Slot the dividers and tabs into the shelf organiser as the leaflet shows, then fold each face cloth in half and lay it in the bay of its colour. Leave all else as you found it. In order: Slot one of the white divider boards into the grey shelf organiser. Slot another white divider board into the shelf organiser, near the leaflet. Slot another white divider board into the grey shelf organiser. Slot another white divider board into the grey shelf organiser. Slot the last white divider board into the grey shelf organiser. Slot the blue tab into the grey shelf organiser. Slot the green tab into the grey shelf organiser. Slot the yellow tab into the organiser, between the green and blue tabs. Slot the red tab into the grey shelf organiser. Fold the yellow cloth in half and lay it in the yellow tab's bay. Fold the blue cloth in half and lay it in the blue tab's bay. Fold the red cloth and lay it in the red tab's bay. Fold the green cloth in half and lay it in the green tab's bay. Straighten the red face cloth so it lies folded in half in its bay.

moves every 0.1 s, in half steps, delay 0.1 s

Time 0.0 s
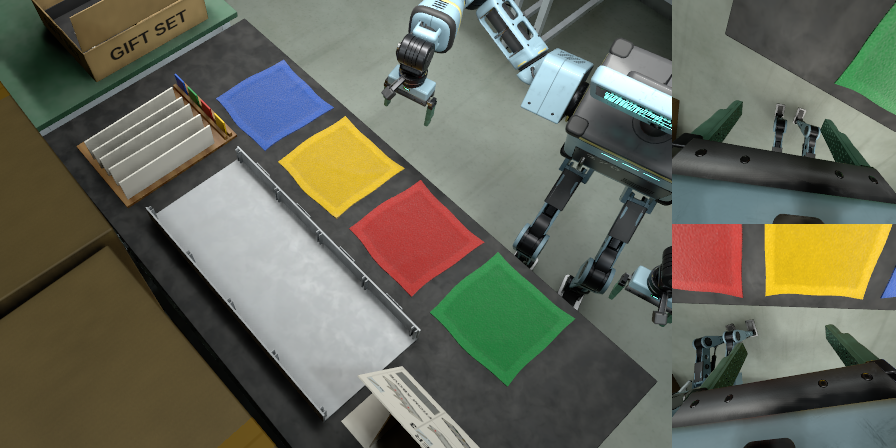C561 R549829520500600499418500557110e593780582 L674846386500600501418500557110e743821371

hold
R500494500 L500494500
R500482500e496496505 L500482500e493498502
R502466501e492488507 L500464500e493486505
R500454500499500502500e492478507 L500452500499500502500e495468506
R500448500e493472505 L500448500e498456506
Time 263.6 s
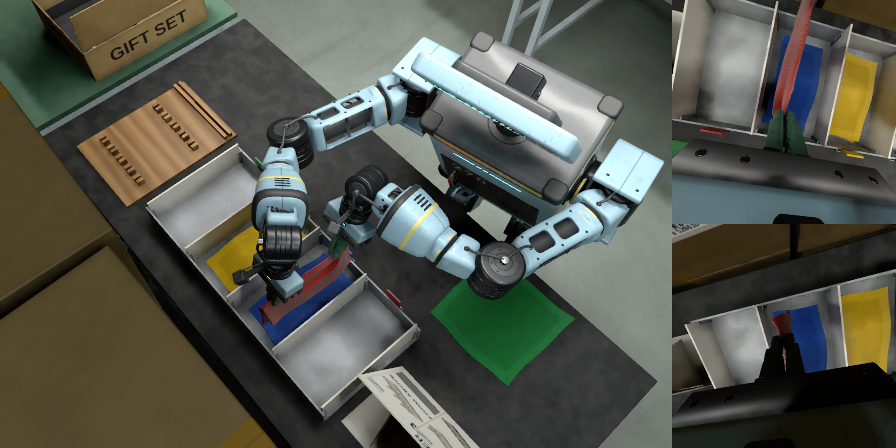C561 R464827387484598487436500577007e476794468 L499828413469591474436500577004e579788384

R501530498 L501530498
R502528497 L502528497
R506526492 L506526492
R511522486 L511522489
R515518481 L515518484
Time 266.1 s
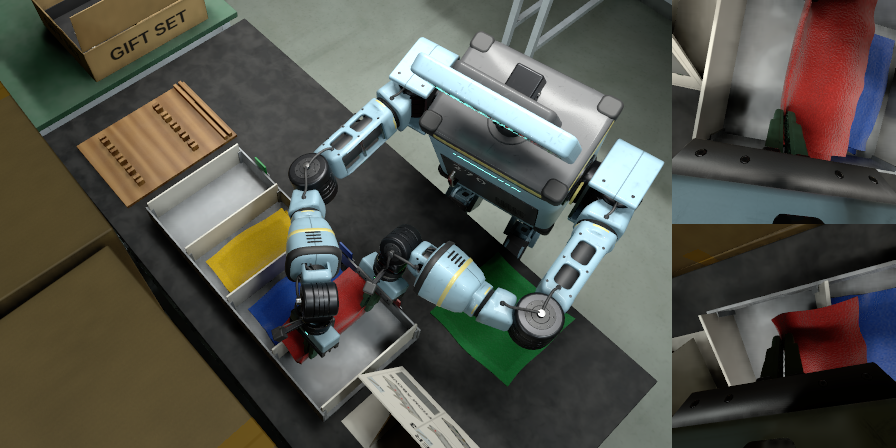C561 R484851364489598481436507577005e489805450 L518852390469592474435500576004e599801362

R510526487497500498500 L510526487
R513526487 L511526489
R513526487498498499500 L513526487
R514526486497500498500 L512524484
R514526486497500498500 L514524483
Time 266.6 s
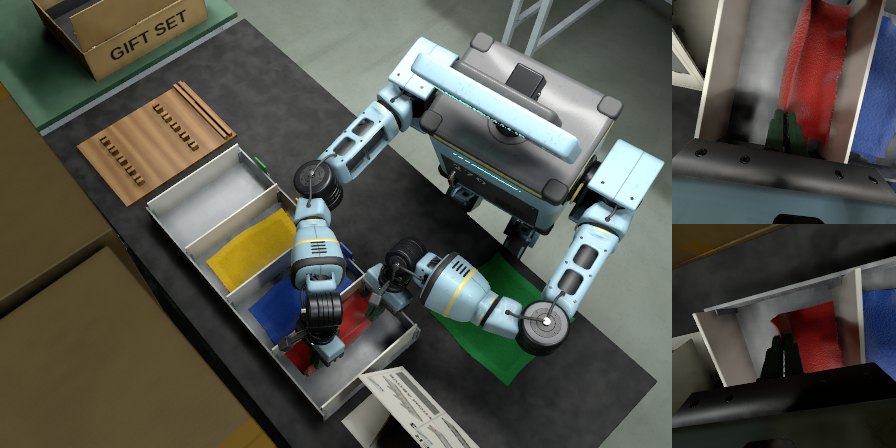C561 R487858360490597479436510576005e492809448 L522859386469592474435500576004e603805359

R515524484497500498500 L514522483
R514522483497500498500 L514520483
R515520481497500498500 L516520482e519502489
R518518481497500498500 L518518481
R519514479 L517512478
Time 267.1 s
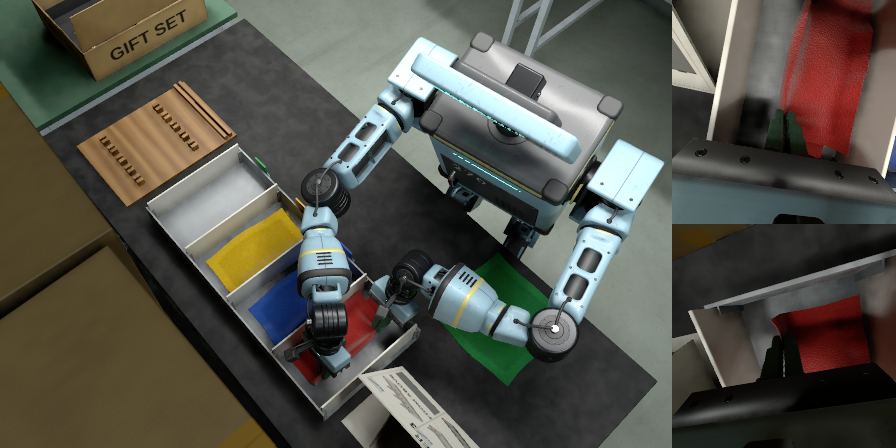C561 R491864355493597477436513576005e496812445 L526864381469591474435500576004e609807357

R518508481 L516508482
R515504484 L514504483
R511502489 L510502487
R506502492498500499500 L507502491
R504500495
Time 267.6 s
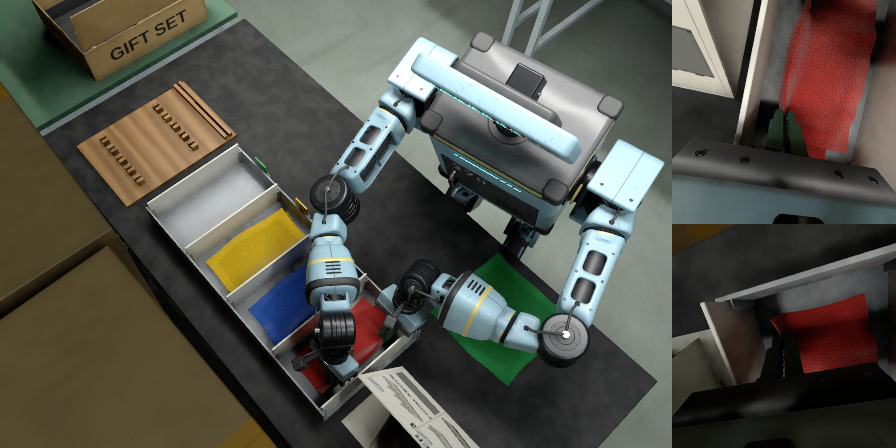C561 R495865351493597476436514576004e501812441 L529866377469592474435500576004e613808354

L501500498
hold
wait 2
R500502500500500500516 L500500500499500502516
hold
R500500500 L500500500500500500500
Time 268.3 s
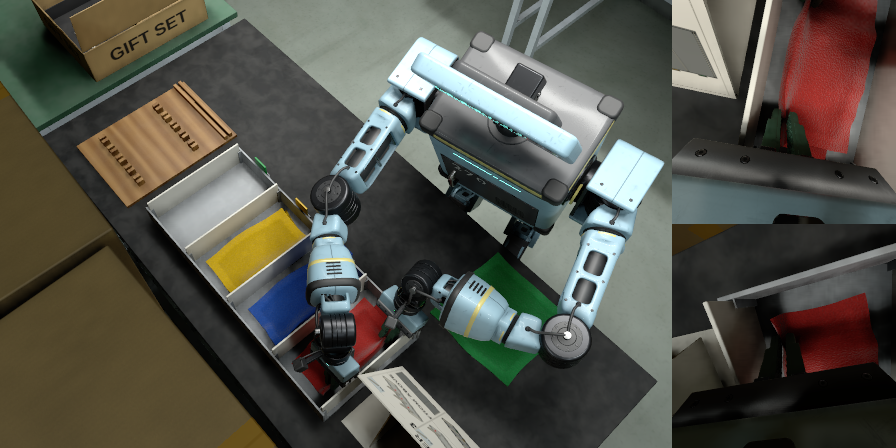C561 R495865351493597476436514576020e501812441 L529866377469591474436500576020e613808354

hold
hold
hold
R500496500 L500496500
R500492500 L500492500
R500486500 L500486500
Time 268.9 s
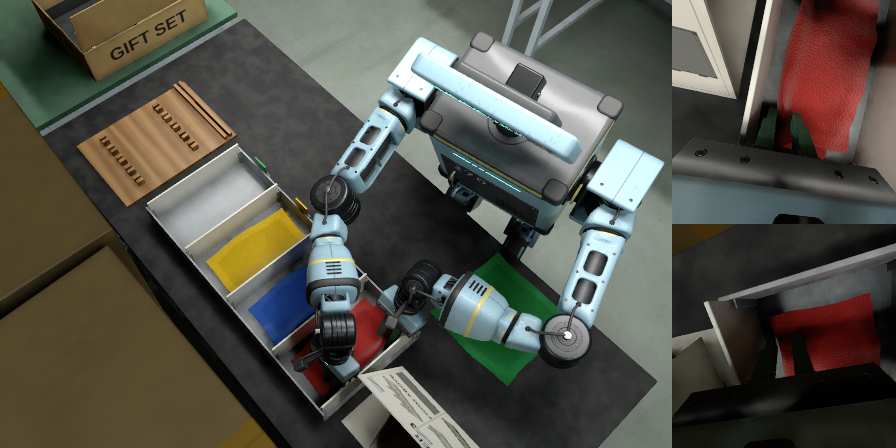C561 R495864351493597476436514576020e501812441 L529865377469591474436500576020e613808354

R500480500 L500482500
R497476500e494482501 L499478502
R497476500 L499476502
R498476503 L498476503
R496476505 L496478505
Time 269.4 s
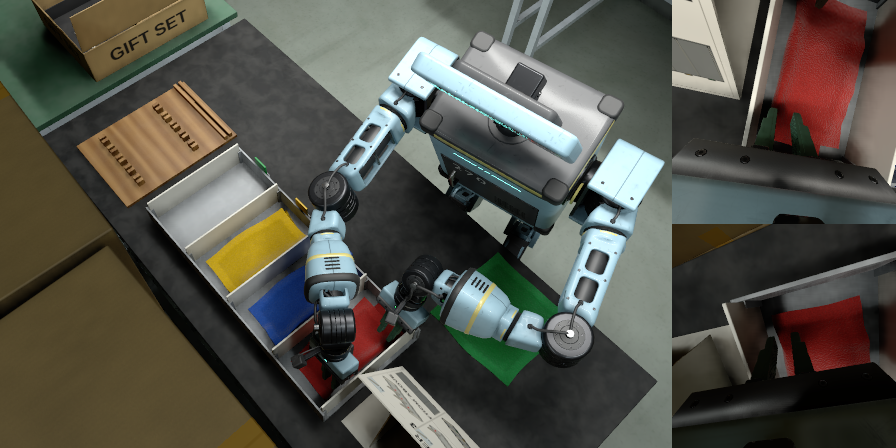C561 R494858352493597476436514576020e499808441 L529859377469591474435500576020e613805354

R495476506 L495476506
R495478506 L495476506
R495478506 L495478506
R493480505 L496482505e490482503
R496484502 L498486503
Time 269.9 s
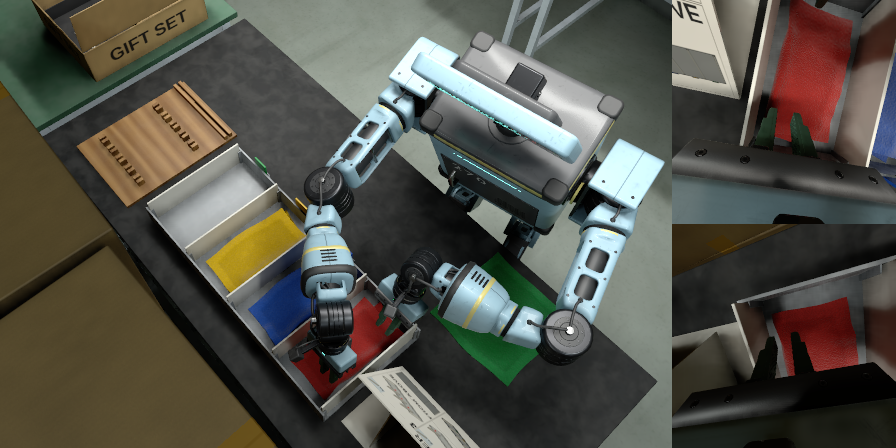C561 R493852353493597476436514576020e497806443 L528853379469591474436500576020e611801354

R499488502 L498490503
L499494502
hold
hold
R499492504 L499492504
R497482510500500500506 L498482509500500500506
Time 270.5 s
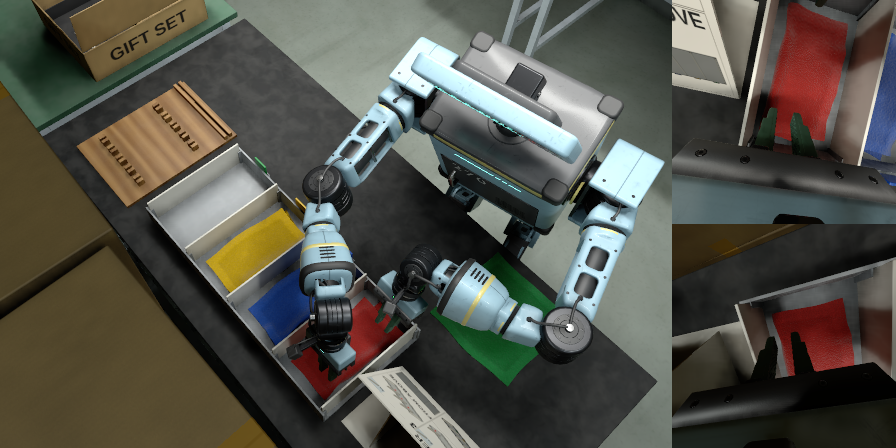C561 R493851354493597476436514576020e496805443 L527851380469591474435500576020e610800355

R495470516 L498470516
R495464522500500500513 L497464523500500500507
R501460531502500501500 L501460534
R504460544503500502507e468480528 L505462545500500500508
R509468553506500505500 L512472555
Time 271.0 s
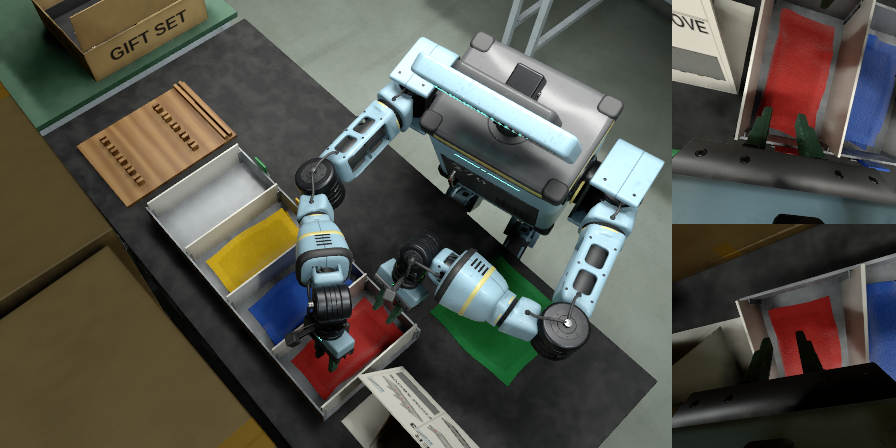C561 R493842360492597477436513576039e490801449 L527842386469591474435500576040e606795356

R515480562508502506508 L520484562500502500507
R518486565508502506500 L523488564e479490514
R519486563508500506505 L522488563501500498505e474486517
R517488556508500506500 L518490555
R514490547508500506500 L515494545500502500503
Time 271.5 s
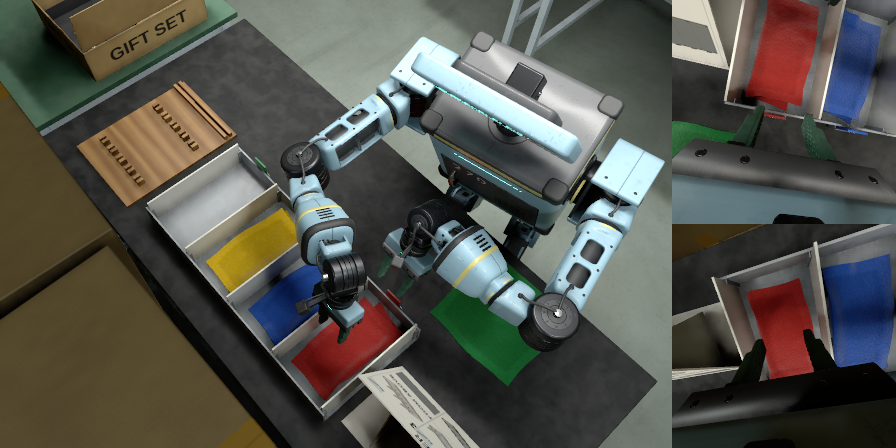C561 R497837377487598483436505577054e482801458 L532838403469591474436500577053e600793360

R510492533 L513494536500502500500
R507496523504500501500 L510496523
R502498514 L503498512
R502498504502500501503
hold
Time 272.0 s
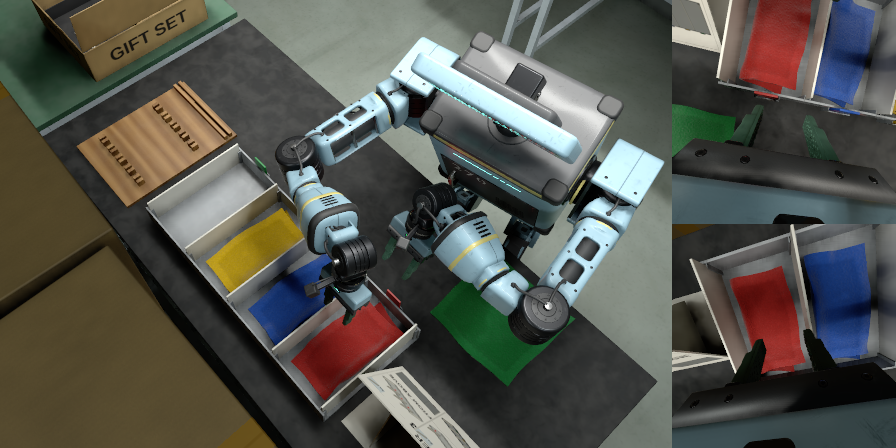C561 R499835384484598487436500577054e481800460 L535837410469591474437500577056e598793362

hold
hold
hold
B499501500
B497504500
B494508500
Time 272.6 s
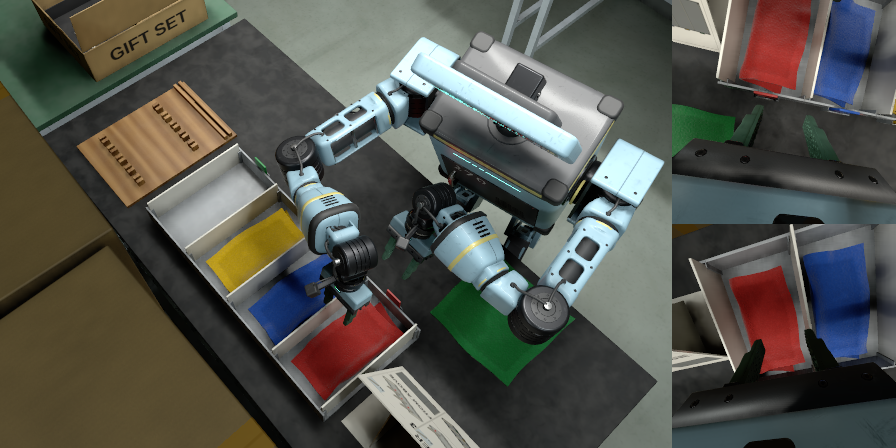C561 R500835384484598487436500577057e482800460 L535837410469591474436500577056e599793362

B490513500
L504500501 B487518500
B485522500
B482525501
B480528501
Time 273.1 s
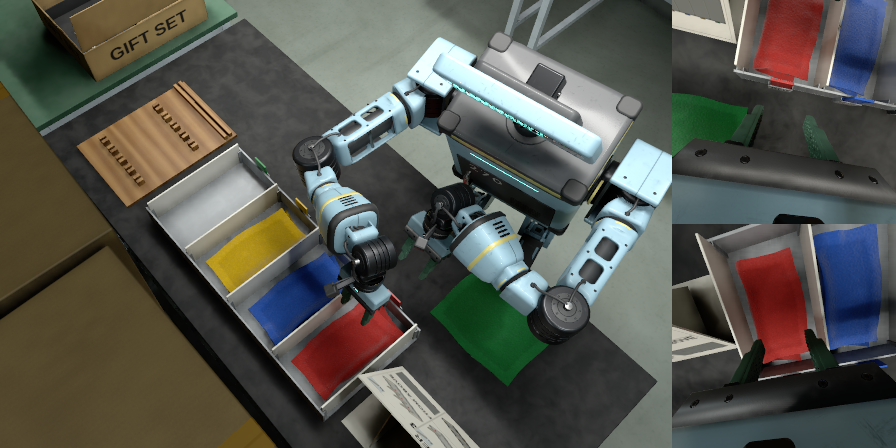C561 R513835383484598487436500577057e494800459 L548837409469591474436500577056e611793362

B478531500
B476533500
B475535500
B474537500
B473538500
